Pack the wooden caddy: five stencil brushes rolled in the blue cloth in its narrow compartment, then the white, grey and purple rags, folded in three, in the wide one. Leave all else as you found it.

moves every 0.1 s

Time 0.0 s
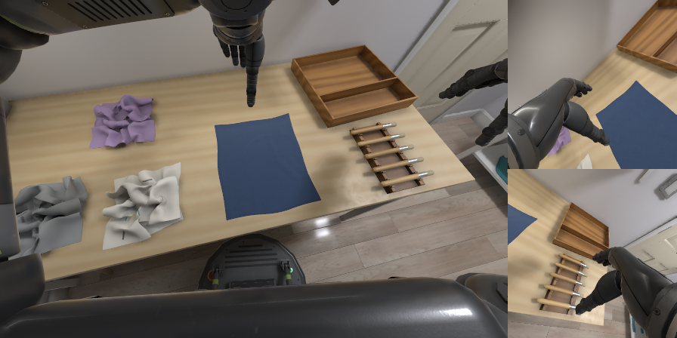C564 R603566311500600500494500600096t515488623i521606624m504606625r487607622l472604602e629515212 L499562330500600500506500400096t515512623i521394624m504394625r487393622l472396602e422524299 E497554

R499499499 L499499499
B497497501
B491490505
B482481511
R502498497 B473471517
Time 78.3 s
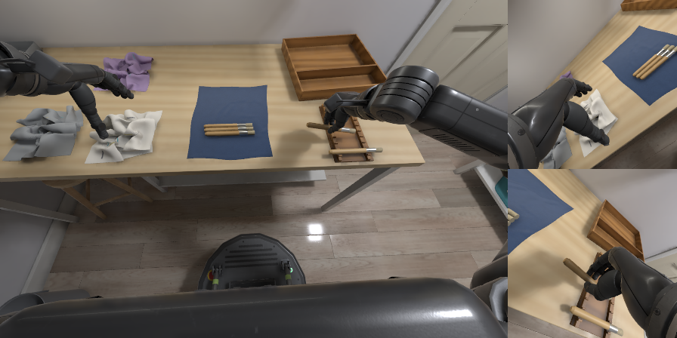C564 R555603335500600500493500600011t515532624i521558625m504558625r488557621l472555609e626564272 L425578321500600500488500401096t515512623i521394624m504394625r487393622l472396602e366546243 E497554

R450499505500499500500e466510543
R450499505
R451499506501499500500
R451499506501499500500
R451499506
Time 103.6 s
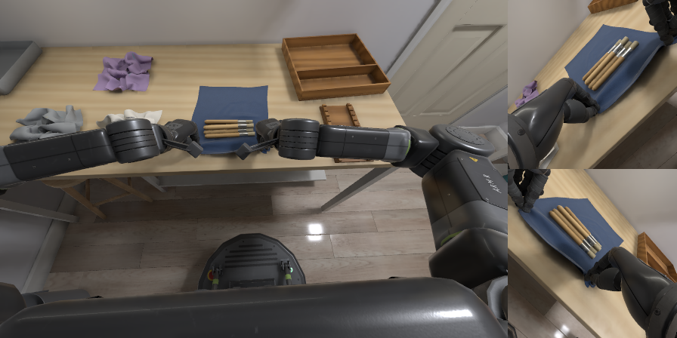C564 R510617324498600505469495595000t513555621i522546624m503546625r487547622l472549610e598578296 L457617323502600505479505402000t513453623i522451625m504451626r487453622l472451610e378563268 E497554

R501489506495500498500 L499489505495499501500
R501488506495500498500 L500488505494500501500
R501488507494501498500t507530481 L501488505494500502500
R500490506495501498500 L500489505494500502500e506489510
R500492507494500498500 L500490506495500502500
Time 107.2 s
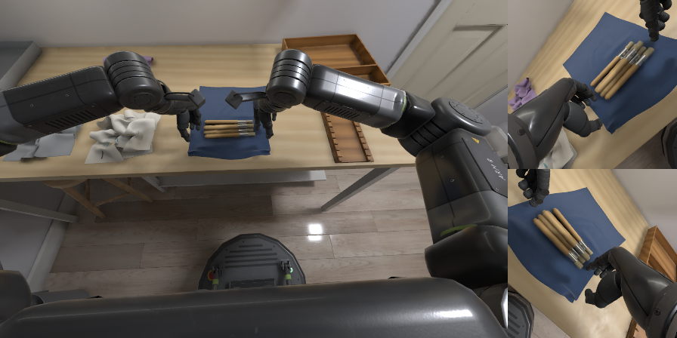C564 R509608334507598481471520594038t509519621i526572629m502572627r487570622l472573610e591569302 L456608332496598481482480404039t514481624i522426627m503428626r487430621l472428610e384555277 E497554

R502503486509501503500i498504498 L500504487510498498500
R502503486509502503500t502501501i498502497m501500499 L500504487509498498500l500499500
R502503486509502503500t502501501i498501498m501500500 L501504488509499498500t501499501i499501499m501500500e492503489
R502504488508501502500m501500500 L500503490508499499500
R502504490507501502500 L500504491507499499500
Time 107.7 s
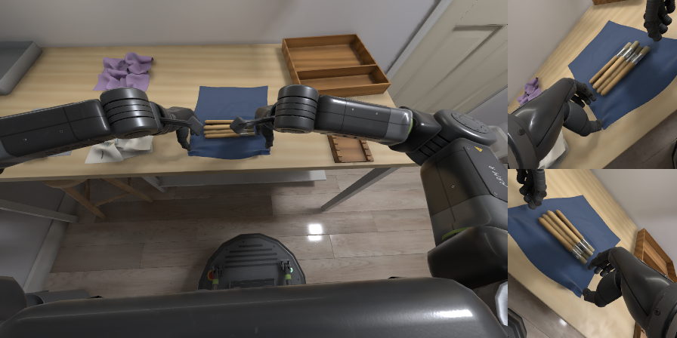C564 R510610328501600497473503596041t513518623i522575626m503575626r487575622l472577609e595573299 L456611327499600497484497401041t515481624i521426625m504425625r487425622l473423609e380557272 E497554

R501506492505501502500t501500501 L501506492505499499500
R501507494i499499500 L501508494504499499500
R501509497502500500500 L500508497
R501509498501500500500t501501501i499499499 L500509498
R500508499 L500508499
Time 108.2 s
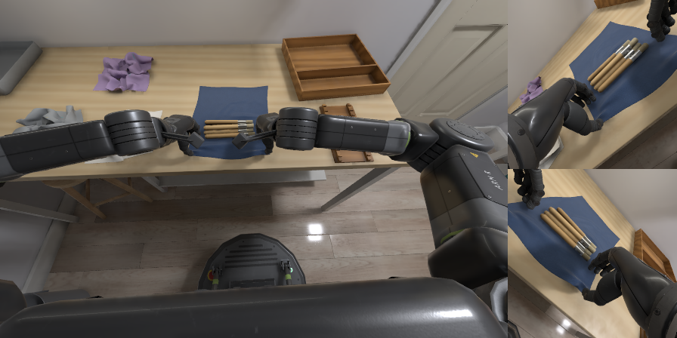C564 R510615326499600503474497596041t514519624i521574626m503575626r487575622l472577609e596576297 L456615325501600503485503401040t515481625i521426625m504425625r487425622l473423609e379561269 E497554

R500506499 L501507499
R500505500 L501504500
R501504499 L501503500
hold
hold
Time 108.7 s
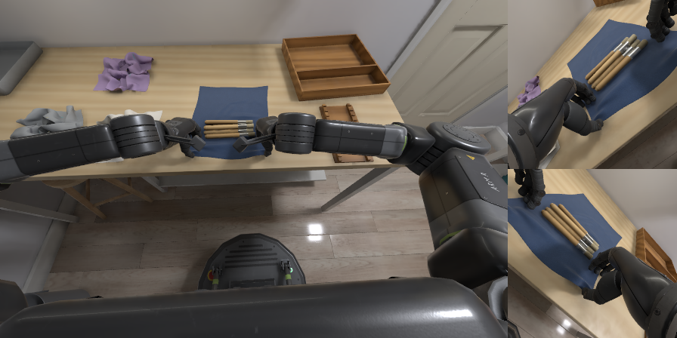C564 R510617326499600503474497596040t515519625i521574625m503575626r487575622l472577609e596577297 L457617325501600503485503401041t515482625i521426625m504425625r487425622l473423609e379562270 E497554

hold
R500499501t500503500i500497500m501496499r500496500l500496500 L500501500t500496500i500502500m500503500r500503500l500503500
R500499502t500509500i500492500m501490499r500491500l500491500 L500501501t500491500i500508500m500509500r500509500l500509500
R499499502t500513500i500488500m500487500r500487500l500487500 L500501502t500487500i500511500m500512500r500512500l500512500
R499500502t500503499i500499500m500499500r500494499l500494500 L500501503t500486500i500511500m500508500r500506500l500507500
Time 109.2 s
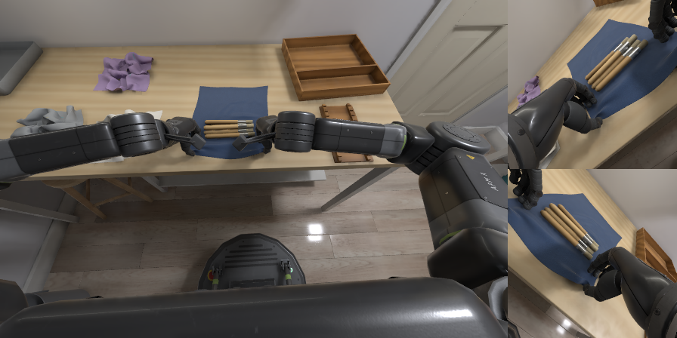C564 R510617327499600502474498596021t515529625i521565625m504564626r487565622l472567609e596577297 L457617326501600503485503401025t515475625i521435625m504435626r487435622l472433609e379562270 E497554

R499500502t501507498i500496499m500499499r500494499l501494500 L500501503t501493498i500502499m500502499r500505500l500505500
R500500502t501511497i500494499m500497499r500495500l501495500 L501502503t501489497i500504499m500503499r500506500l500506500
R500499502e500496502 L501501503t501488497i500505499m500505499r500507500l500507500
R500498502 L501500502
R500498502l500499500 L500500502l500502500
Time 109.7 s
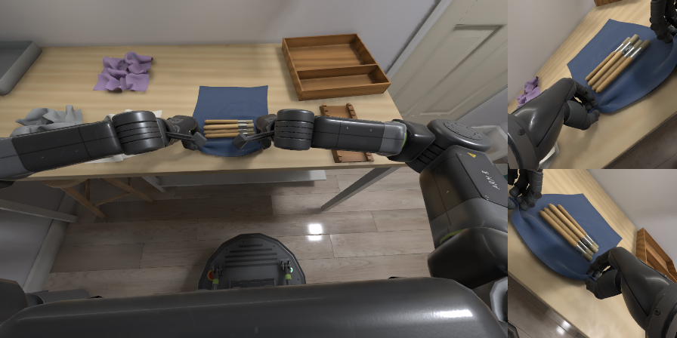C564 R510617328499600502474498596006t516539622i521559624m504561625r487559622l473561609e596576297 L457617327501600503485503401004t516461622i521442624m504441624r487443622l472441609e380562270 E497554

R499498502t500502500i500499500m500498500r500498500l500498500 L501499502t500497499i500502500r500502500l500501500
R499499502i500498500 L501499502m500501500l500501500
R499499502t500502500l500498500 L501499502t500499500r500502500l500502500
Rm500498500r500498500l500498500 Lt500502501i500499500
Rt500499501l500498500 Lt500503501
Rt499497501m500499500r500498500 Lt499503501i500498501m500500501r500501500l500501500
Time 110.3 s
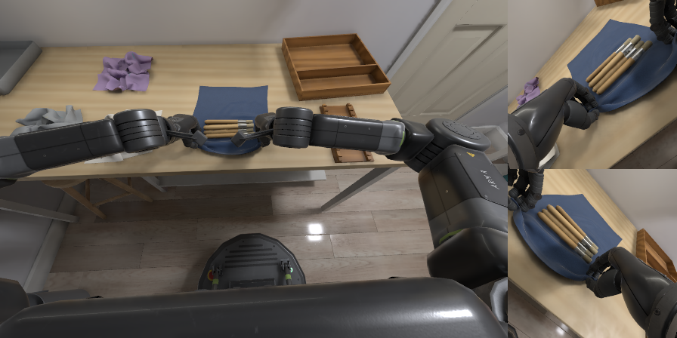C564 R509617329499600502474497596002t516540622i521557625m504558625r487556622l473557609e595576298 L457617328501600503485503401004t516461623i521443624m504442624r487445622l472443609e380562271 E497554

Ri500501500l500499500 Lt499503501
Rt499497501r500498500l500499500 Lt499503501
Lr500501500
Rt500498501 Ll500501500
hold
Rt500503499i500499500 Lt500498500i500501500m500501500
Rt501508498i500496500m500498500 Lt501494498i500503499m500502499
Rt500500501i500501501m500499501r500497500l500498500 Lt501493498i500504499
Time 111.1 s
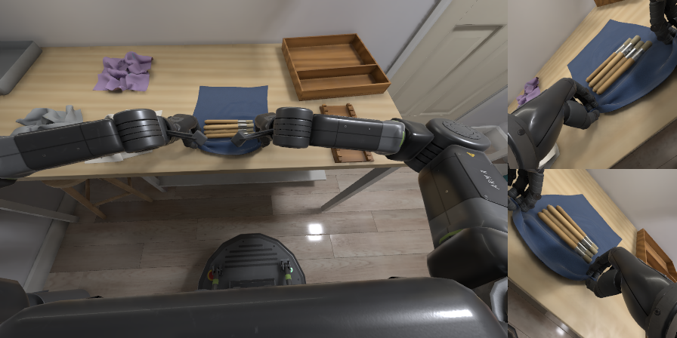C564 R509617329499600503474497596001t516541623i521556625m504558625r487554622l473556609e595576298 L457617328501600503485503401001t516460623i521444624m504444624r487447622l472445609e380562271 E497554

R501499500t500501502i500497501m500496501r500494500l500495500 Lm500502499r500501500
Rt499501501i500496500m500496500 Lt500496499
Rt500505500i500494500m500495500r500496499l500495500 Lm500501500
Rt500506500i500494500m500494500 Lm500501500l500501500
Rt500507500i500493499 Li500503499
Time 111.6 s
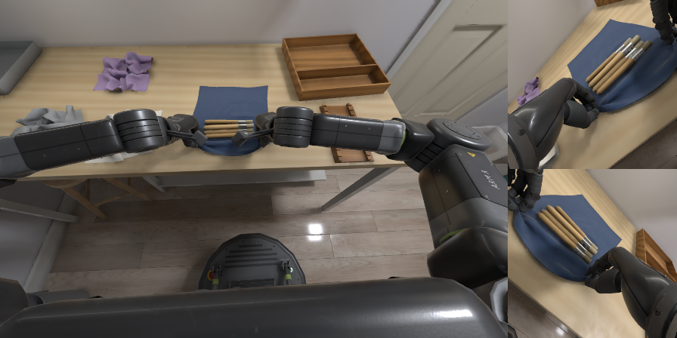C564 R509617330499600503474497596000t515539626i522554627m504553627r487547621l472550609e596576298 L457617328501600503485503401000t516459622i521444624m504445624r487447622l472445609e380562271 E497554

Rt500502499i499492498m500493499
Rt500509497m500494498 Lt500496499m500501500
Rt500516495i499490496m501493497
Rt501520494i499490496m501494497 Lr500501500
hold
Ri498489496 Ll501501500
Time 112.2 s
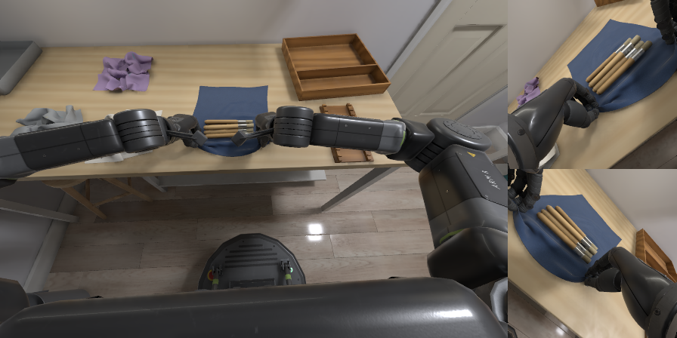C564 R509617330499600503474497596000t516540626i522553626m504551627r487547621l472549609e595576298 L457617328501600503485503401000t516459623i521445624m504445624r487448622l472446609e380562271 E497554

Lm500502500
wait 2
Li500504499
R500499499499500500500 L500498500499500500500t500495498
R500496499498500500500 L500495500498500500500
R500494500497500499500 L501493501497500501500r500501500
R500492501497500499500 L501492501497500501500t500495499
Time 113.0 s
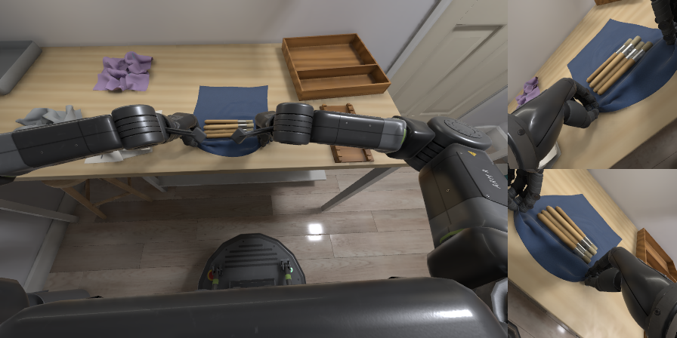C564 R509616330499600501474499597000t516540626i522553626m504551627r487547621l472549609e595575298 L457616328501600501485501401000t516459623i521445625m504446625r487448622l473447609e380561271 E497554

R500492501497500499500 L501492501497500501500
R501493501497500500500 L500493500498500500500
L500495500498500500500t500495498m500502499l500501500
Li499505499r500501500
R500499499
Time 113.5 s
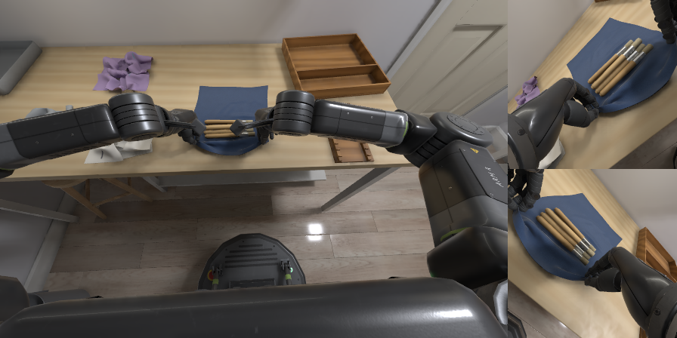C564 R509613330500600496474503596000t516540626i522553626m504551627r487547621l472549609e595574299 L457614329500600497485497401000t516458623i521444625m504446625r487449622l473447609e381560273 E497554

hold
Lt501494498
hold
L501498499
R501497501499500499500 L500497500
R501496502498500499500 L500496502498501500500
R501495503498500499500 L500495503
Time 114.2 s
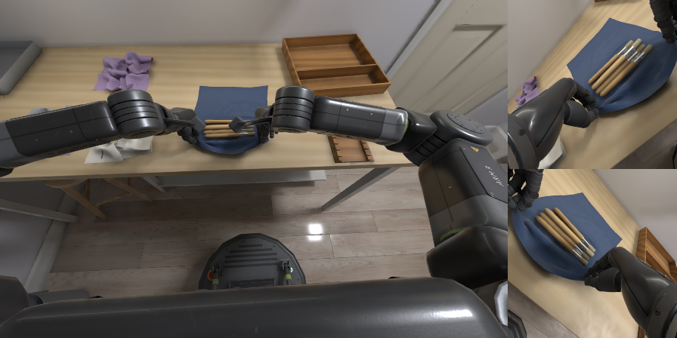C564 R509613331501600495474505596000t516540626i522553626m504551627r487547621l472549609e594573300 L457613329500600495485495401000t515459623i521445625m504446625r487450622l473448609e381559273 E497554

R501496503498500499500 L500495503497500501500
R501495504498500499500 L500495503497500501500
R500495504498500499500 L500495503497500501500
R500495504497500499500 L500495503e503494504
R500495503 L499495502498500500500
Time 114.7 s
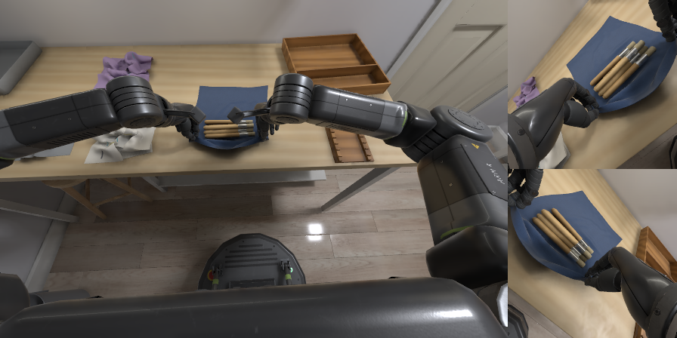C564 R510611333503600491474510596000t516540626i522553626m504551627r487547621l472549609e593572301 L456611331499600491485491402000t515459623i521445625m504446625r487450622l473448609e382557275 E497554

R501495503498500500500 L499495502498500500500
R501496503498500500500 L500495503497500501500
R501496504497500499500 L500495503497500501500
R501496503 L500495503
R501497502 L500497501499500500500
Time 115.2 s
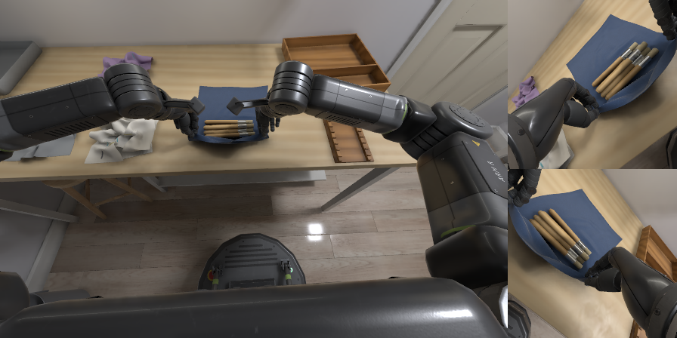C564 R510610334504599487474513596000t516540626i522553626m504551627r487547621l472549609e592570302 L456609332498599487485487402000t515459623i521445625m504446625r487450622l473448609e383556276 E497554

hold
hold
hold
R500498503498500500500 L500498503499500501500
R500496506497500500500 L499496506497500501500
R501495509496500499500 L499495508497500501500
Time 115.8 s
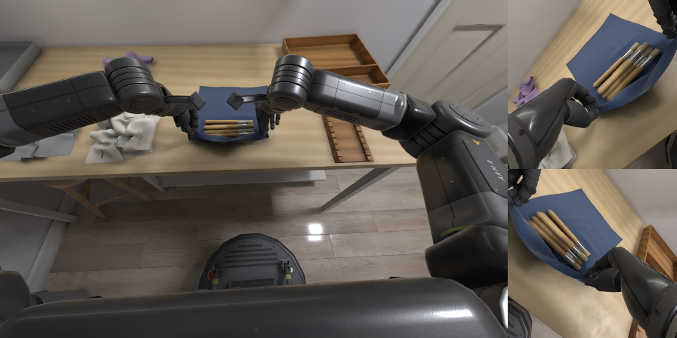C564 R510609336504599485474516595000t516540626i522553626m504551627r487547621l472549609e591570302 L456609334497599484485484402000t515459623i521445625m504446625r487450622l473448609e384555277 E497554

R501496508497499499500 L499496508497500500500
R500497508497500499500 L500497508497500500500
R500497508497500500500 L500497508497500501500
R500498509497500500500 L500497508497500501500
R501499509498500500500 L499498508
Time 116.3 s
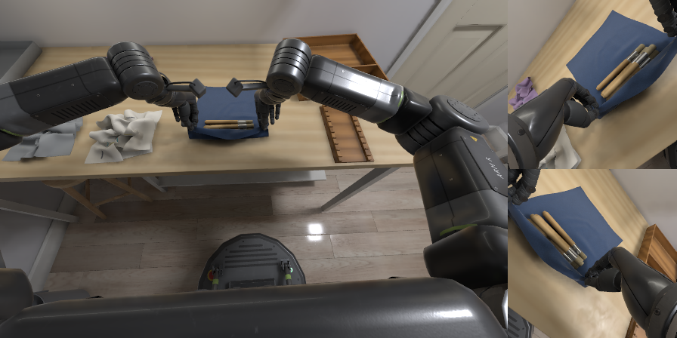C564 R510608340506598479474522594000t516540626i522553626m504551627r487547621l472549609e589568303 L455608338496598479485479403000t515459623i521445625m504446625r487450622l473448609e387554280 E497554

R500499508499500499500 L500499508499500500500
R500500508499500499500 L499500508499500500500
R500501508 L500501508498500500500
R501502509498500500500 L500501508
R500501508498500500500 L500501508499500501500
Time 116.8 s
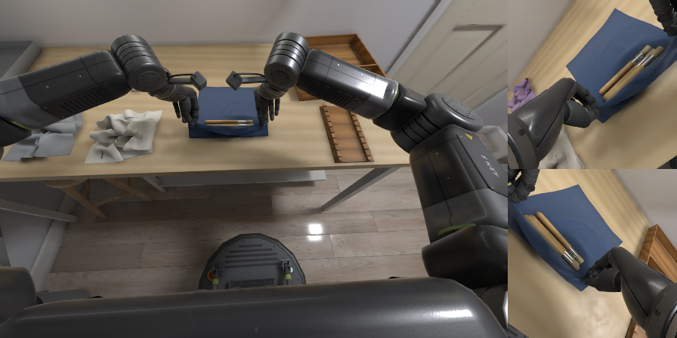C564 R510609345507597476474525593000t516540626i522553626m504551627r487547621l472549609e587568304 L455608342496597477485476404000t515459623i521445625m504446625r487450622l473448609e389555282 E497554

R500501508 L500501508499500501500
R500501508499500500500 L500501508
R500501507 L500501507499500500500
R500500504499500500500 L500500504499500500500
R500499501
